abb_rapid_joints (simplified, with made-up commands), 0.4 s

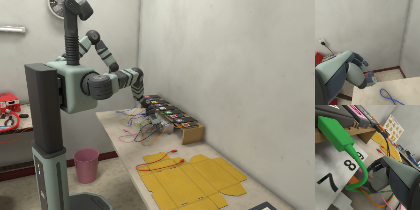R joints 98 -12 20 70 68 -28 95, 508 -221 21, 16 -13 -98, -33 -94 7, 4, tips 14 27 91, 15 50 92, 6 38 52, -8 37 47. L joints 137 -1 22 114 57 -2 101, 525 257 204, 50 0 -87, 0 -100 0, 11, tips 15 -23 90, 15 -56 92, 5 -37 62, -9 -34 55. Torso joints 752. Base. Camera -462 -1015 647, 72 61 -33, 66 -75 8
T_ROB_R: MoveAbsJ [98.4,-12.5,19.7,69.6,68.1,-27.6,95.2], v10, fine, tool0;
T_ROB_R: g_MoveTo 3.8;
T_ROB_R: Set_thumb [13.7,27.3,90.6];
T_ROB_R: Set_index [15.0,50.0,92.3];
T_ROB_R: Set_middle [5.6,37.6,52.1];
T_ROB_R: Set_ring [-8.3,36.8,47.0];
T_ROB_L: MoveAbsJ [137.4,-1.3,21.7,113.5,56.5,-2.2,100.5], v10, fine, tool0;
T_ROB_L: g_MoveTo 11.2;
T_ROB_L: Set_thumb [14.7,-22.8,90.4];
T_ROB_L: Set_index [14.5,-56.3,91.8];
T_ROB_L: Set_middle [5.3,-37.0,62.1];
T_ROB_L: Set_ring [-8.6,-33.9,55.3];
Set_torso [752.5];
Set_base [0.0,0.0,0.0];

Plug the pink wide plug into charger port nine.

T_ROB_R: MoveAbsJ [96.7,-13.6,18.1,64.7,69.1,-31.1,93.8], v50, fine, tool0;
T_ROB_R: g_MoveTo 0.0;
T_ROB_R: Set_thumb [19.3,43.7,83.0];
T_ROB_R: Set_index [19.9,32.1,78.9];
T_ROB_R: Set_middle [5.6,37.6,52.5];
T_ROB_R: Set_ring [-8.2,36.3,46.5];
T_ROB_L: MoveAbsJ [137.2,-1.4,21.6,113.2,56.5,-2.3,100.3], v10, fine, tool0;
T_ROB_L: g_MoveTo 11.4;
T_ROB_L: Set_thumb [14.8,-22.6,90.4];
T_ROB_L: Set_middle [5.3,-36.9,62.6];
T_ROB_L: Set_ring [-8.7,-33.9,55.3];
Set_base [0.0,0.1,0.0];
